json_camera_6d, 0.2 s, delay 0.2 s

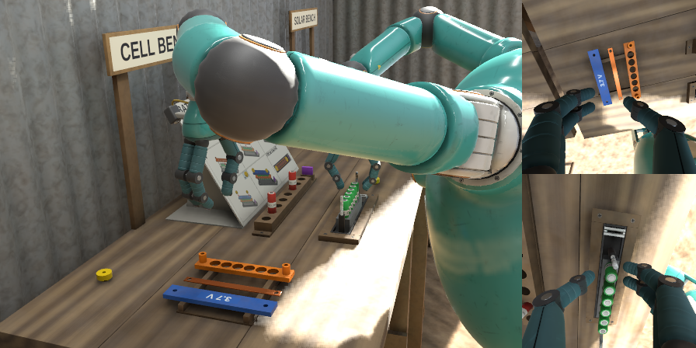R 208 19 1202, 8 95 31, 98 -2 -19, 39, tips 0 -29 145, 12 28 147, -12 28 146. L -72 28 820, 4 95 32, 60 -28 75, 39, tips 0 29 146, 12 -27 146, -12 -27 146. Base. Camera 1322, -4 -95 -31
{"right": {"position": [0.208, 0.019, 1.202], "rotation": [0.171, -0.315, 0.934, 0.982, -0.018, -0.186], "gripper": 0.039, "thumb": [0.000, -0.029, 0.145], "index": [0.012, 0.028, 0.147], "middle": [-0.012, 0.028, 0.146]}, "left": {"position": [-0.072, 0.028, 0.820], "rotation": [-0.799, -0.160, 0.579, 0.599, -0.278, 0.750], "gripper": 0.039, "thumb": [0.000, 0.029, 0.146], "index": [0.012, -0.027, 0.146], "middle": [-0.012, -0.027, 0.146]}, "base": [0.000, 0.000, 0.000]}

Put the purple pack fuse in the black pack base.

{"right": {"position": [0.195, -0.034, 1.212], "rotation": [0.228, -0.310, 0.923, 0.972, 0.009, -0.237], "gripper": 0.040, "thumb": [0.000, -0.029, 0.145], "index": [0.012, 0.028, 0.146], "middle": [-0.012, 0.028, 0.146]}, "left": {"position": [-0.072, 0.028, 0.820], "rotation": [-0.799, -0.160, 0.579, 0.599, -0.279, 0.750], "gripper": 0.039, "thumb": [0.000, 0.029, 0.145], "index": [0.012, -0.028, 0.146], "middle": [-0.012, -0.028, 0.146]}, "base": [0.000, 0.000, 0.000]}
